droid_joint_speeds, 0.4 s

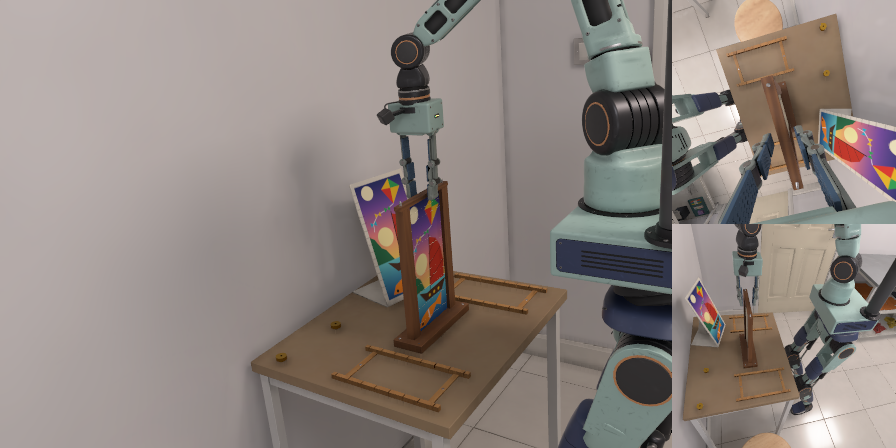R joints 43 19 50 119 -19 50 -72, 428 8 329, 0 0 -100, 100 1 0, 38. Torso joints 419. Base. Camera -257 1105 703, 61 -72 -32, -78 -61 -12

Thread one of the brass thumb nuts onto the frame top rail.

[0.02, -0.03, 0.02, -0.03, 0.04, 0.05, -0.03, 0.72, 0.000, 0.000, 0.000, 0.000]
